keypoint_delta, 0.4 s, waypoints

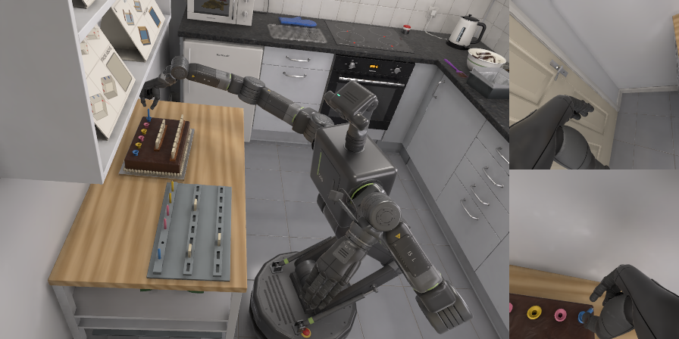R -342 847 1358, -13 98 -16, -94 -8 33, 9, tips 15 30 124, 15 64 125, 7 44 71, -10 41 63, -21 39 57. L 252 740 493, 0 100 1, 75 0 66, 96, tips 15 12 123, 21 -106 124, 4 -106 125, -13 -107 122, -28 -104 102. Base. Camera 999, 8 64 76, 99 -12 0

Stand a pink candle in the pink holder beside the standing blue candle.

R551502345500500500507500492t500500500i500499500m500500502r500500502l500500502 L500500500500500499500500499 B500500500
